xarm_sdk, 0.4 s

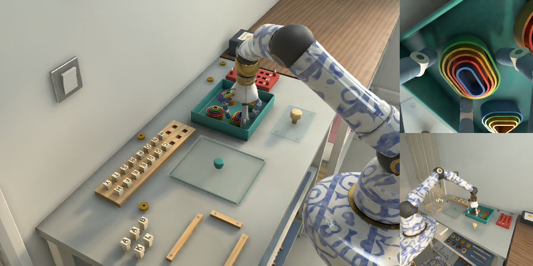R 532 -215 27, 1 0 -100, 50 -86 1, 74, tips 0 -45 147, 39 23 147, -39 23 146. Base. Camera 131 811 864, 37 -68 -64, -87 -49 2
arm.set_servo_cartesian([531.8, -215.1, 26.9, 179.7, -0.3, 30.3])
arm.set_gripper_position(444)
arm.move_thumb(0.0, -45.1, 146.7)
arm.move_index(39.1, 22.6, 146.7)
arm.move_middle(-38.8, 22.5, 146.3)
base.move(0.0, 0.0, 0.0)

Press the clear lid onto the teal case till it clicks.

arm.set_servo_cartesian([531.9, -215.1, 43.6, 179.7, -0.3, 30.3])
arm.set_gripper_position(456)
arm.move_thumb(0.0, -46.4, 146.7)
arm.move_index(39.7, 23.1, 146.7)
arm.move_middle(-39.3, 22.9, 146.3)
base.move(0.0, 0.1, 0.0)
